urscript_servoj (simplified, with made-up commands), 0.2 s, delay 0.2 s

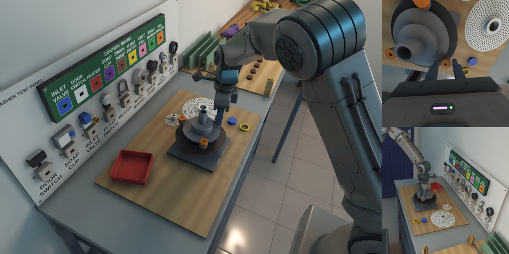R joints 5 36 -33 99 24 52 -70, 516 -252 963, 1 -1 -100, 38 -92 1, 34. Torso joints 533. Base. Camera 275 358 1527, 36 -63 -69, -85 -53 4
servoj([0.0817, 0.6211, -0.5801, 1.7363, 0.4176, 0.9018, -1.2277])
rq_move(175)
set_torso([0.533])
set_base([0.000, 0.000, 0.0000])

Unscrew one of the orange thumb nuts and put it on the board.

servoj([-0.0703, 0.7041, -0.8154, 1.7332, 0.6080, 0.9694, -0.3862])
set_base([0.000, 0.000, 0.0001])
